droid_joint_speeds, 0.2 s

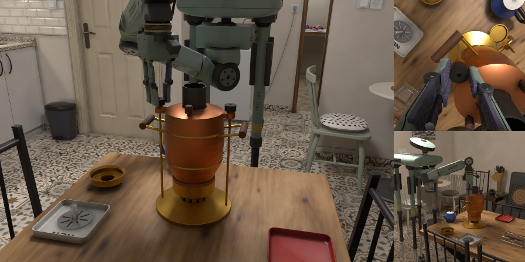R joints 53 112 -70 83 -69 111 -9, 734 -67 299, 0 0 -100, -73 68 0, 26. Torso joints 598. Base. Camera 1523 215 522, -91 -22 -35, -23 97 1

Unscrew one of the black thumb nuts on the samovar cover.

[-0.02, -0.08, 0.09, 0.00, -0.08, 0.08, -2.20, 0.85, -0.002, 0.000, 0.000, 0.00]
